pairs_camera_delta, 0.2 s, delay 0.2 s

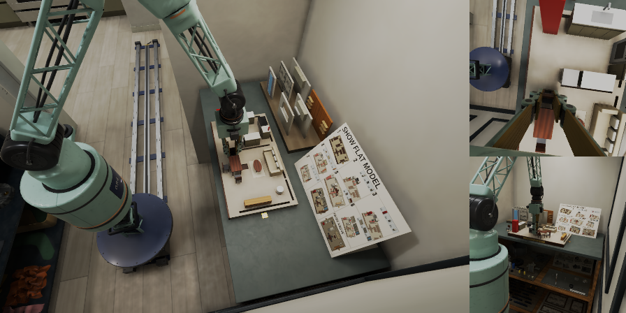R -11 -21 1056, 1 54 84, 98 -17 10, 25. Base. Camera 949, -1 -54 -84

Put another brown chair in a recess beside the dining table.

position x=+1 y=+4 z=+7 rotation rx=+0.2 ry=+0.3 rz=-0.2 grip=-10 | base forward=+0 left=+0 turn_left=+0.0
